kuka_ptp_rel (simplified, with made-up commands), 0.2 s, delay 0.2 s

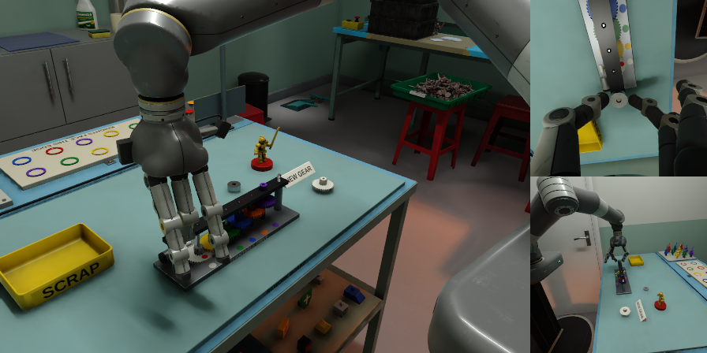R joints 25 62 78 106 -90 86 -127, 529 248 114, 0 0 -100, -100 7 0, 31, tips 0 -28 175, 30 99 175, 0 26 178, -30 100 175. Torso joints 733. Base. Camera 33 471 493, 68 -55 -49, -62 -79 3

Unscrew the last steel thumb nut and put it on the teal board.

PTP_REL {A1 -0.06, A2 -0.01, A3 0.06, A4 -0.10, A5 -0.13, A6 0.20, A7 21.05}
GRIP(33.6)
SET_index({index_x 0.0, index_y 8.9, index_z -6.4})
SET_middle({middle_x 0.0, middle_y 1.0, middle_z 0.1})
SET_ring({ring_x 0.0, ring_y 4.8, ring_z -4.2})
